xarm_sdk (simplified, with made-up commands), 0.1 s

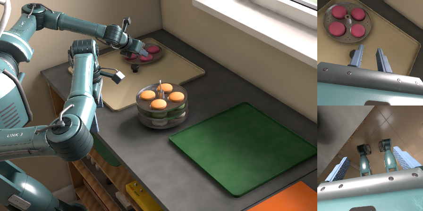R 353 -1 994, 0 0 -100, 0 -100 0, 110. L 438 616 859, 38 59 -71, 84 -54 1, 32. Base. Camera 619 -1212 1824, -6 83 -55, 100 1 -9
right.set_servo_cartesian([352.5, -0.5, 994.2, -179.9, 0.0, 0.0])
right.set_gripper_position(850)
left.set_servo_cartesian([438.0, 616.1, 858.6, 179.5, -44.9, 57.9])
left.set_gripper_position(251)
base.move(0.0, 0.0, 0.0)

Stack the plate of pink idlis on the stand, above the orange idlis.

right.set_servo_cartesian([352.6, -0.5, 994.1, -180.0, 0.0, 0.0])
left.set_servo_cartesian([433.4, 666.3, 848.6, 179.5, -44.9, 61.9])
base.move(0.1, 0.1, 0.0)
